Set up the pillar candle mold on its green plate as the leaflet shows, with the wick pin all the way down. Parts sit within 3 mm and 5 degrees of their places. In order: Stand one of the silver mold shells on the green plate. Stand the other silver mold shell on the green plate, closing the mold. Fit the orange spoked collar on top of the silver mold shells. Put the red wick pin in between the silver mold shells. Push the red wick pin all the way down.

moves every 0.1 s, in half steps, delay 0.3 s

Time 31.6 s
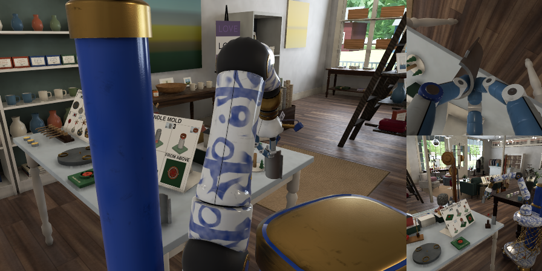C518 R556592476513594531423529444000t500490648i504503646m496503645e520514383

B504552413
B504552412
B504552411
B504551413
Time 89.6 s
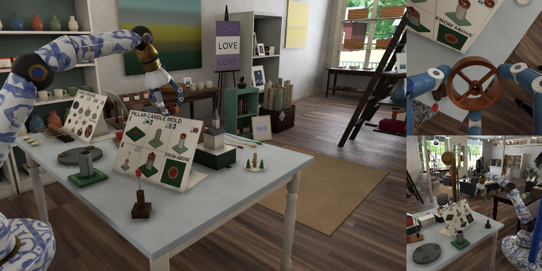C518 R468559509526593524579494439062t500460646i535520647m469519646e393521441

B495542499
B495537499
B496532500
Rt499516496i480491494m521486492 B496527500
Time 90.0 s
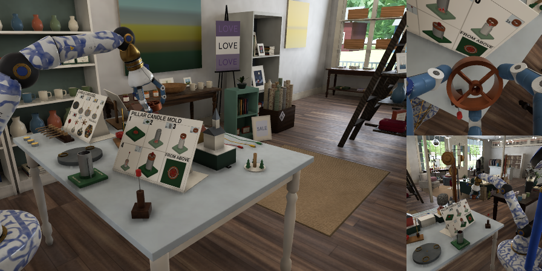C518 R451559521526593524579494439062t500460646i535520647m469519646e376521453

B497522500
B498516500
Rt499516496m520487492 B499510500
hold
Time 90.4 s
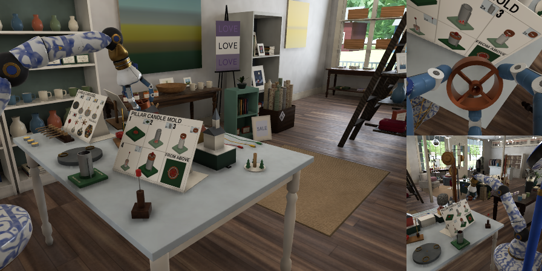C518 R440559529526593524579494439062t500460646i535520647m469519646e365521462

hold
hold
hold
hold
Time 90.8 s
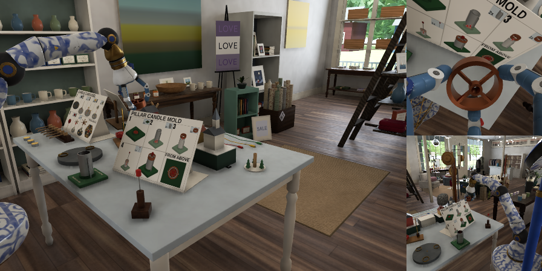C518 R436559532526593524579494439062t500460646i534521647m468518646e361521464

hold
R484506502
R464516506500498502500
R442526511500496502500t499516496i481489494m521488492
